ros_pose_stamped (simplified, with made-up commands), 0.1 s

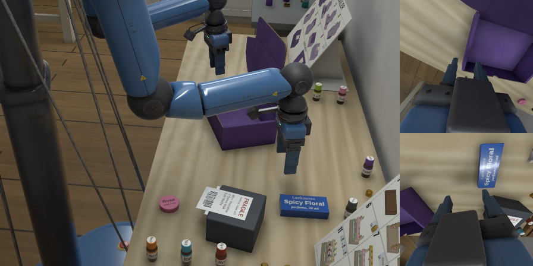R 476 -237 108, 3 0 -100, -17 -99 -1, 72. L 427 204 137, 9 0 -100, 5 -100 0, 41. Base. Camera 20 -1084 851, 22 78 -58, 97 -25 2
right_pose: {position: {x: 0.4761, y: -0.2374, z: 0.1081}, orientation: {x: -0.996, y: 0.085, z: -0.017, w: 0.003}}
right_gripper: {position: 0.0724}
left_pose: {position: {x: 0.4273, y: 0.2043, z: 0.1373}, orientation: {x: -0.999, y: -0.025, z: -0.043, w: 0.000}}
left_gripper: {position: 0.0405}
base: {forward: 0.0000, left: 0.0000, turn_left: 0.000}

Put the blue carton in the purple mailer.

right_pose: {position: {x: 0.4909, y: -0.2847, z: 0.0958}, orientation: {x: -0.991, y: 0.137, z: -0.008, w: 0.000}}
right_gripper: {position: 0.0778}
left_pose: {position: {x: 0.4264, y: 0.2058, z: 0.1373}, orientation: {x: -0.999, y: -0.025, z: -0.043, w: -0.001}}
